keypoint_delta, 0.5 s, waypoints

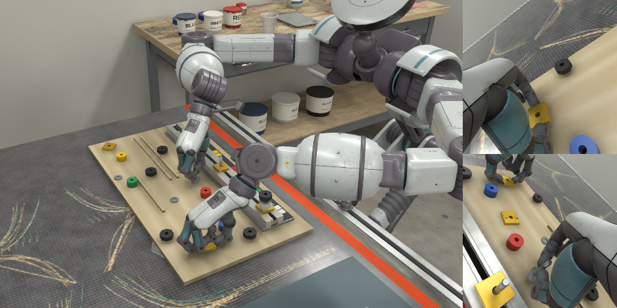R -99 769 1162, -3 100 -4, -47 -5 -88, 0, tips 24 46 133, 28 69 135, 9 55 79. L -49 792 883, -4 100 -3, 86 4 50, 17, tips 24 -32 133, 26 -84 135, 9 -55 80. Base. Camera 806, 0 52 86, 100 -1 0

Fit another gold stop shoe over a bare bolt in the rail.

R483462582483499506497499502t501504498i500497498m500500500 L524434555486499489506499520t501497499i501505498m500500500 B500500500
